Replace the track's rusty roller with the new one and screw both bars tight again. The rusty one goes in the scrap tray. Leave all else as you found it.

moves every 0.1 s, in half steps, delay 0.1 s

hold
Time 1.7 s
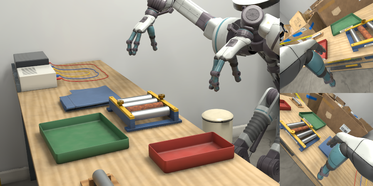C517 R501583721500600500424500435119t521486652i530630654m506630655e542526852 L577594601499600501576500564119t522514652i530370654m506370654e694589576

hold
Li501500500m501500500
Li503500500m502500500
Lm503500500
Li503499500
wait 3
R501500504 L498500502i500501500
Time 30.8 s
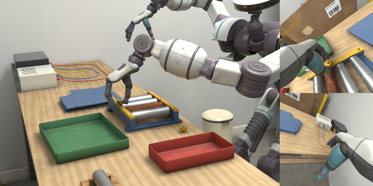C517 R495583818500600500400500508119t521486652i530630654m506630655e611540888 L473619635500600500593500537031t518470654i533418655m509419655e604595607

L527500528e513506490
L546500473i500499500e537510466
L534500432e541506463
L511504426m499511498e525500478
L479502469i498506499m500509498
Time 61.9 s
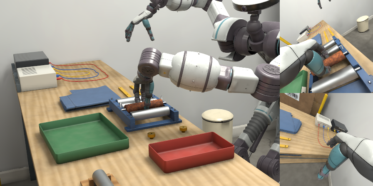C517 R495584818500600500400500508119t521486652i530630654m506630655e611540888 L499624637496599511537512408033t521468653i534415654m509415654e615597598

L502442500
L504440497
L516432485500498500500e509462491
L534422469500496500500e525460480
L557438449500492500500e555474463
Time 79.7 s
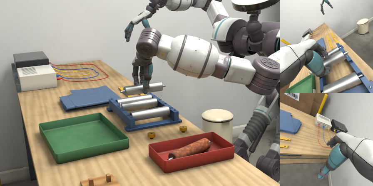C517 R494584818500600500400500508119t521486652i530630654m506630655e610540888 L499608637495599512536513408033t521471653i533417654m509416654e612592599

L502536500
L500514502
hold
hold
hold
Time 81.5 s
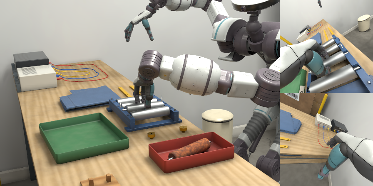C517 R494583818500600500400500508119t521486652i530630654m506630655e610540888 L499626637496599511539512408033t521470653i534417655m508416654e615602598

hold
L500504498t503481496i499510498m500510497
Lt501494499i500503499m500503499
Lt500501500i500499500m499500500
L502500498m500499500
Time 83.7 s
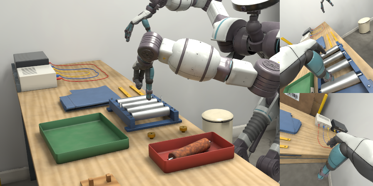C517 R494583818500600500400500508119t521486652i530630654m506630655e610540888 L499609636495599511538512408073t521505654i526377655m507444608e613592598

Lt500503499i498498499m500500496
hold
L500500502t499495502i499507502
L498500514500492500500t499491502i499511502
L494500529500484498500t500488501i500513501
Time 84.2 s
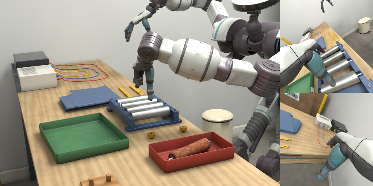C517 R494583818500600500400500508119t521486652i530630654m506630655e610540888 L499609637495599511538512408084t522513652i522372653m508445593e613592598

L489500548500476498500t500489500i500512500
L483500563498468498500t501492500i500510500e505494495
L482500571498464498500i500510500e507488495
L483498573500462498500t500498498i500511494e502484498
L483498573500462500500t499495499i501511488e502480498
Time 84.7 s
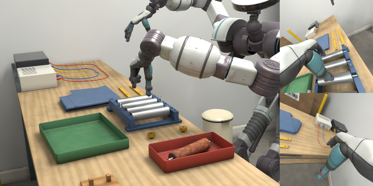C517 R494583818500600500400500508119t521486652i530630654m506630655e610540888 L496610650496600509559509420059t522498654i521392655m508445593e614591597

L483500573500462500500t499491500i502510484
L483500573500462498500t500491498i503509486
L481498576498462498500t501490493i502509492
L481498576498462500500t503489485i502509497
L481498576498462500500t502489482i500503499e471458523
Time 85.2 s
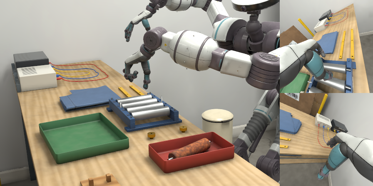C517 R494583818500600500400500508119t521486652i530630654m506630655e610540888 L491610669496600506583506445039t522487651i525410636m508445593e611585599

L481500574500462498500t501490487i500504500
L481498576500462498500t500491494i500502500
L481500576498462498500t500497501i500501500
L481500576498462498500t501498500i501505498m500500498
L481498574498462498500t500504499i500501500m501500500e450464556
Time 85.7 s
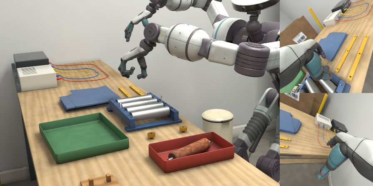C517 R494583818500600500400500508119t521486652i530630654m506630655e610541888 L486610689497600504597504478021t524472634i525416635m508445593e601575608

L481498574498462498500t500500498e447460565
L481498574498462498500t500496499m500500501e446464571
L483502573498462498500t500495499i500503499m500500499e447470575
Re500502500 L482506567498462498500t501491498i502509497m500500496e451458578
L485512559498462498500t500499500i500499500m499500500e455458580
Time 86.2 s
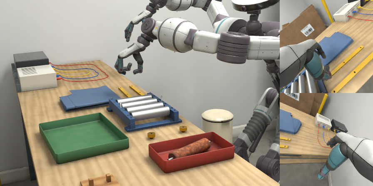C517 R494583818500600500400500508119t521486652i530630654m506630655e610540888 L481610709499600502599501513018t524470633i526417635m509445593e587566626

L486526555498468498500t500499500m500500501
L487548550498478498500
L491574532498488500500m500500501
L496590513e487544510
L502580502500500500500e494536501
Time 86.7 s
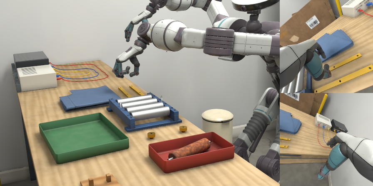C517 R494584818500600500400500508119t521486652i530630654m506630655e610540888 L478620722501600500593499537015t524467633i526417635m509445592e577565642

L502556500
L502526500
L502512502
hold
hold
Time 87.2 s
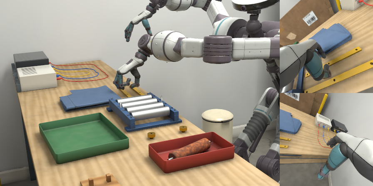C517 R494584818500600500400500508119t521486652i530630654m506630655e610540888 L478633722501600500593499537015t524467633i526416635m508446593e576572642

hold
L498510498500504500500
L495522497500508502500
L496532499500508502500e501536492
L498534498500504500500t500499500i500501500e499554494
L500534500t500496500i501505500e498548498
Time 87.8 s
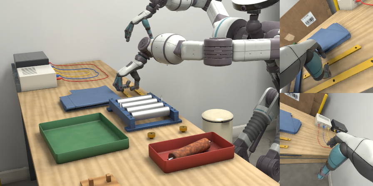C517 R494583818500600500400500508119t521486652i530630654m506630655e610540888 L477636722500600500594500533015t524467633i526416635m508446593e577575641

L500528500
Lt500496500i501505500
L502504502i500504500
Li500504501
L500504500t500498501i500504501
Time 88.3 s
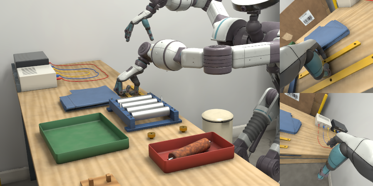C517 R494583818500600500400500508119t521486652i530630654m506630655e610540888 L477642722500600500595500533008t525462633i527422635m508446593e576582640

Lt500498500i500499500
Lt499500500
Lt500500499i500501500
L500502500t500498499i500504500m500500497
Lt501496498i501506499m500501496
hold
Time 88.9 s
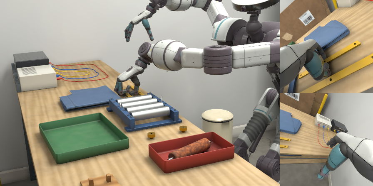C517 R494583818500600500400500508119t521486652i530630654m506630655e610540888 L477642722500600500594500533005t524461633i527425634m508446592e576582640

L500498500t501495499i501505499m500500496
L500480500t500495499m500500496
L500456500m500500496
L500426500t500494498i501505498m500500496e502460500
L499406496i501506498m500500496e502446502
